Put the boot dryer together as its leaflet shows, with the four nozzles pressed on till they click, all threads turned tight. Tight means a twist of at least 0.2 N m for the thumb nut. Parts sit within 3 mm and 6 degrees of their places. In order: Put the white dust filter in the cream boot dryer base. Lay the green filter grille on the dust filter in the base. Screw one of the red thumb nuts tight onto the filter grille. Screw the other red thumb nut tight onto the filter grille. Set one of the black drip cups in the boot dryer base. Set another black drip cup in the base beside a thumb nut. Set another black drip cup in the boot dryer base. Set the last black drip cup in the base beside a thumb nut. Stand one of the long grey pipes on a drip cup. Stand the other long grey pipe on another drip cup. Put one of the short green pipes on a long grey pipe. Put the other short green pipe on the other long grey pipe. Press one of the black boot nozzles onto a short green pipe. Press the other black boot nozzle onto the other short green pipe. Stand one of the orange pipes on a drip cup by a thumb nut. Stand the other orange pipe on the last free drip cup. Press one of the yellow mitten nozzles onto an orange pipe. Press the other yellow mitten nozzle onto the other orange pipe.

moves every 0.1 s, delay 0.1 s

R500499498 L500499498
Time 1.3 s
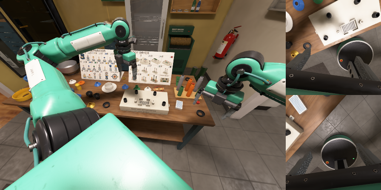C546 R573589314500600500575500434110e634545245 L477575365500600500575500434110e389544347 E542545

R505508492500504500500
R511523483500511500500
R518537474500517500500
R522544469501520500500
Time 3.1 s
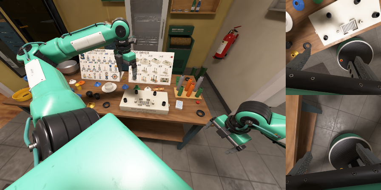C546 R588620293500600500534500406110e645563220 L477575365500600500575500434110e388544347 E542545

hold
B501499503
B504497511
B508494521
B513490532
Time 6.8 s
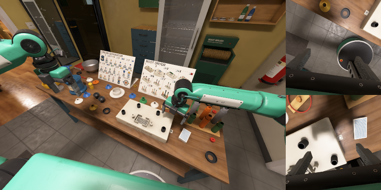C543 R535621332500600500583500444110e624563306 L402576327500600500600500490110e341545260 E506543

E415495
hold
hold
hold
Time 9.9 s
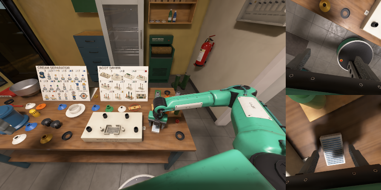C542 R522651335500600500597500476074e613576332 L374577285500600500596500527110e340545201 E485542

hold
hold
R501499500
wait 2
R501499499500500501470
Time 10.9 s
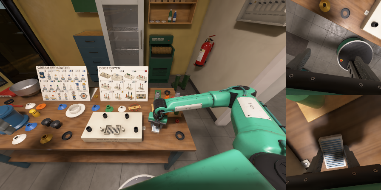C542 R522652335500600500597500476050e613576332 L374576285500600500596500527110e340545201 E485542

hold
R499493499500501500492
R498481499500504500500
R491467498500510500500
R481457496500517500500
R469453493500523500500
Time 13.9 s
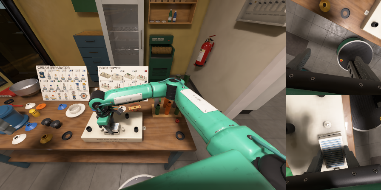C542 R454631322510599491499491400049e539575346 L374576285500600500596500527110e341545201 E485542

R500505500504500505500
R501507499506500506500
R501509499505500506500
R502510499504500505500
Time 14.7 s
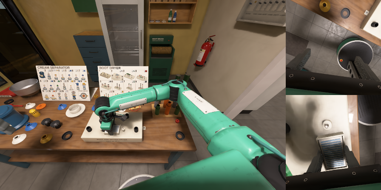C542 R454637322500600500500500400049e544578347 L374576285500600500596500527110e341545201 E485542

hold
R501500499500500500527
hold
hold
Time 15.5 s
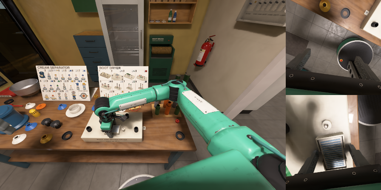C542 R454636321500600500500500400076e544577347 L374576285500600500596500527110e341545201 E485542

R519462521500519500500
R530463533500530500500
R536467540499537500500
R539472544499540500500
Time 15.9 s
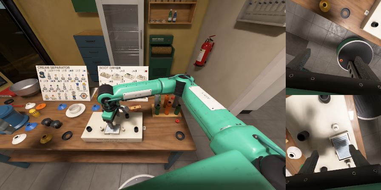C542 R461622330500600501476500403076e552570349 L374576285500600500596500527110e341545201 E485542

R541476545500541500500
R541479546500541500500
R542482547500541500500
R543486547500540500500
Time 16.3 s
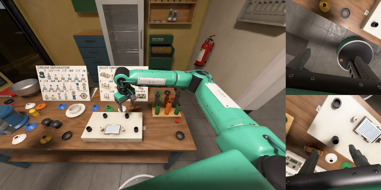C542 R477612349499600500426499433076e570565349 L374576285500600500596500527110e341545201 E485542

R543487549500541500500
R543490549500541499500
R543494549500541499500e524492494
R544498548500541500500e522494494
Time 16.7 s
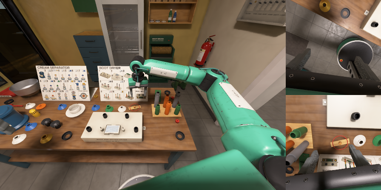C542 R494607369500600500401499486076e584563347 L374576285500600500596500527110e341545201 E485542

R544501549501541500500e519499494
R543507548500540500500
R542511548500540500500
R541519546500541500500
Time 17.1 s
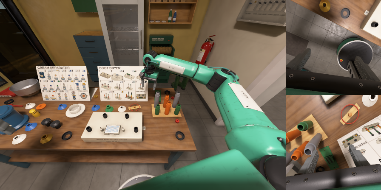C542 R511608390500600499410500544076e592562344 L374576285500600500596500527110e340546201 E485542

R539526544501541500500
R536535540501541499500
R530544534501541499500
R523551526500539500500
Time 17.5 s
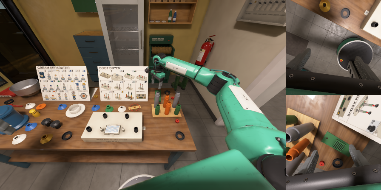C542 R527618409500600499451500587076e594567343 L374577285500600500596500527110e340546201 E485542

R516554517500537500500
R509548510501531500500
R503537504501524500500
R500524500501515500500
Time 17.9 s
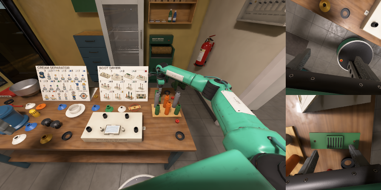C542 R535639417500600499501501600076e591576343 L374577285500600500596500527110e340546200 E485542

hold
R500502499
hold
R500499499500500500500
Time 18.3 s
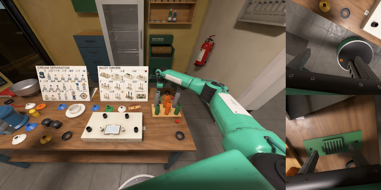C542 R535646418500600500515500599076e590579343 L374577285500600500596500527110e340546201 E485542

R499503499
R499510500
R499515500
R500515499
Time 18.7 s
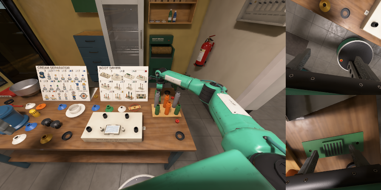C542 R534648418500600500515500599076e589580343 L374577285500600500596500527110e340546201 E485542

R501510499
R500504499
hold
R500499499
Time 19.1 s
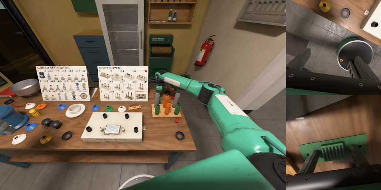C542 R534652418500600500515500599076e588582342 L374577285500600500596500527110e340546201 E485542

hold
R501499499500500500467
hold
hold
hold
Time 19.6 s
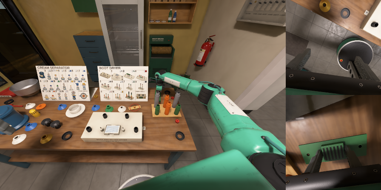C542 R534652418500600500515500599052e588582342 L374577285500600500596500527110e340546201 E485542

R501493499
R501484499
R500476500500500500490
R501474499
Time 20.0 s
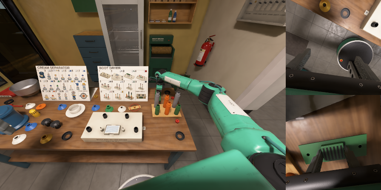C542 R534649418500600500515500599051e589580342 L374577285500600500596500527110e340546200 E485542

R501471499
R501469499
R499461497500495500500
R496450494500488500500
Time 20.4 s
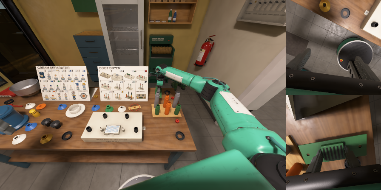C542 R534638418500600500515500599051e590576343 L374577285500600500596500527110e340546201 E485542

R492441489500483500500
R487439483500480500500
R481444476500479500500
R474451468499479500500e498479502
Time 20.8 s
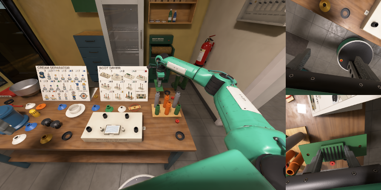C542 R531616414500600500493500600051e593566343 L374577285500600500596500527110e340546201 E485542

R468461461499479500500e495482503
R463470456500479500500
R461482452500479500500
R459491449499479500500
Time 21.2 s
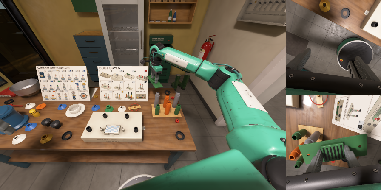C542 R518599399500600501464500593051e593559344 L374576285500600500596500527110e340546201 E485542

R459498450499479500500
R458504449499479500500
R458509449499479500500
R459513450499479500500
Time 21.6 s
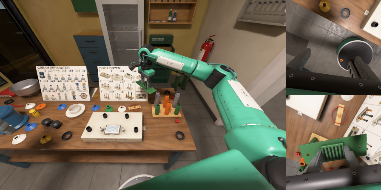C542 R501597378501600500437500578051e587559346 L374576285500600500596500527110e341545201 E485542

R460516451500479501500
R461518451500479501500
R461520452500479500500
R461522452499479500500
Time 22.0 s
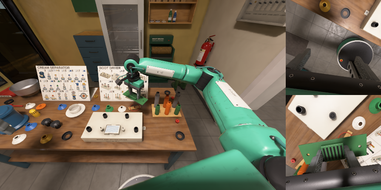C542 R484604358500600501417500555051e576563348 L374576285500600500596500527110e341545201 E485542

R462523453499479500500
R463524453500479501500
R464525455500480501500
R466526457500480500500
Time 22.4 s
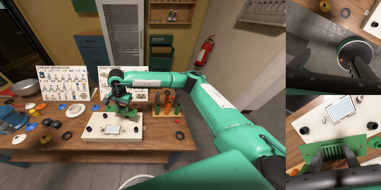C542 R468614338501600500404501528051e560568349 L374577285500600500596500527110e341545201 E485542

R470524463500483500500
R477518472500487501500
R487511482500492501500
R495504492
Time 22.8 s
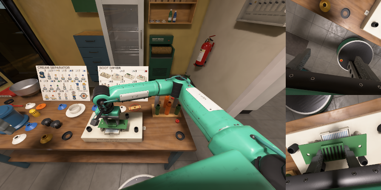C542 R456623323501600500400501503051e545573348 L374577285500600500596500527110e341545201 E485542

R500500497500499500500
hold
hold
R501499500
hold
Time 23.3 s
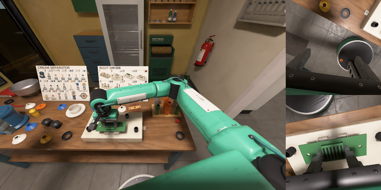C542 R454625321501600500400501500051e543574347 L374577285500600500596500527110e341545201 E485542

R501501501500500501500
R500503501
R500504501
R501504500
R501505499
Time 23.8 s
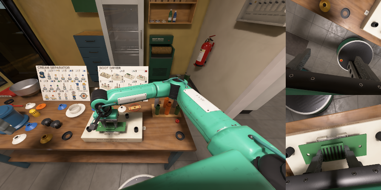C542 R454626322500600500400500500051e543575347 L374576285500600500596500527110e341545201 E485542

R501505499
R501505499
R501505500
R501505500
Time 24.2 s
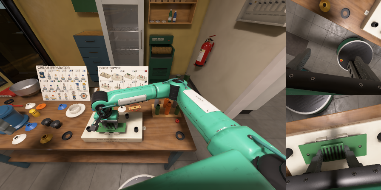C542 R454629322500600500400500500051e543576347 L374577285500600500596500527110e341545201 E485542

R501505499
R501505499
R501503499
hold
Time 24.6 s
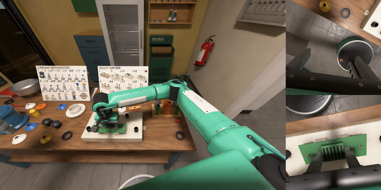C542 R454631322500600500400500500051e543578347 L374577285500600500596500527110e341545201 E485542

hold
R501499500500500500517
hold
hold
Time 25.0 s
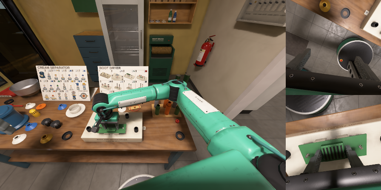C542 R454631322500600500400500500068e543578347 L374577285500600500596500527110e341545201 E485542

hold
R503494502
R508484508501499501500
R516476519501493501500
R526476533500483500500
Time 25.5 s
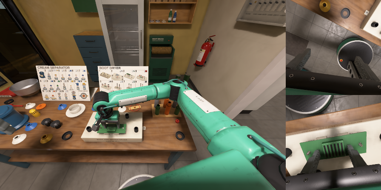C542 R455629323500600500400500500068e545576347 L374577285500600500596500527110e341545201 E485542

R534479544500475500500
R539481549500472500500
R540481549500471500500
R541482549500471499500
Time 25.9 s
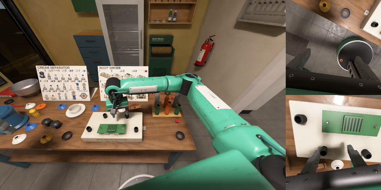C542 R467620340499600500405499469068e560569349 L374576285500600500596500527110e341545201 E485542

R542485549501471499500
R543486549501470500500
R544487549500470500500
R544488548500470500500
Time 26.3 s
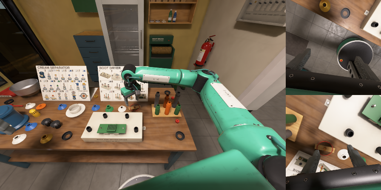C542 R484614361500600500426500433068e576564348 L374577285500600500596500527110e341545201 E485542

R544490547501471500500e526489494
R546492546501471500500e523491494
R548494546501470500500
R549497544501470500500
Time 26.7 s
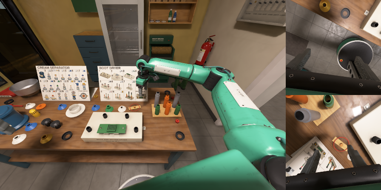C542 R502610381500600500460500408068e588561345 L374577285500600500596500527110e341546201 E485542

R550500544501470500500
R551503541501471499500
R553508539501470499500
R554513535501470499500
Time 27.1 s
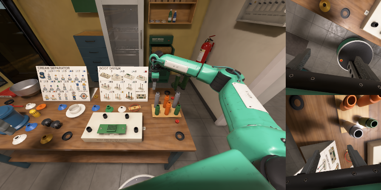C542 R522610400499600500502500400068e596561342 L374577285500600500596500527110e340546201 E485542

R555519530501470500500
R554527523500470500500
R553535514500470499500
R549541505501470499500
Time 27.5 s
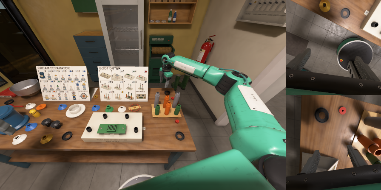C542 R544618413499600500543500410068e603564339 L374577285500600500596500527110e340546201 E485542

R543545495501471500500
R535546487501473500500
R527541484501477500500
R518531485500483500500
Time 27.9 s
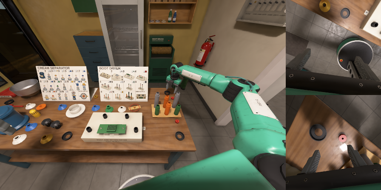C542 R562637412500600500576501435068e612570333 L374577285500600500596500527110e340546200 E485542

R510519490500489500500
R503508494
hold
hold
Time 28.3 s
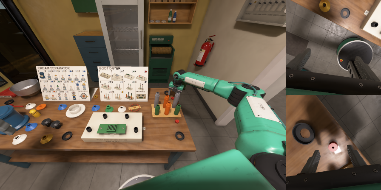C542 R567646408499600501586501450068e617574330 L374577285500600500596500527110e340546201 E485542

hold
R501507501500500499481
R501515502
R501518501
R500513500
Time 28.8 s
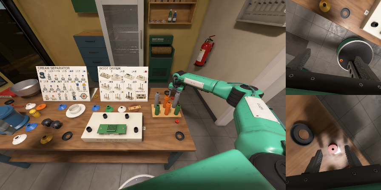C542 R567650408500600500586500450049e616575331 L374577285500600500596500527110e340546201 E485542

R500507499
hold
hold
hold
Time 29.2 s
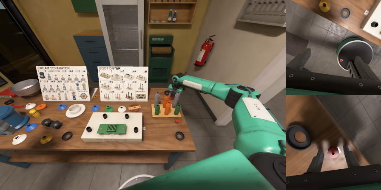C542 R567653408500600501586500450049e615576331 L374577285500600500596500527110e340546201 E485542

R500499499500500500466
hold
hold
hold
hold
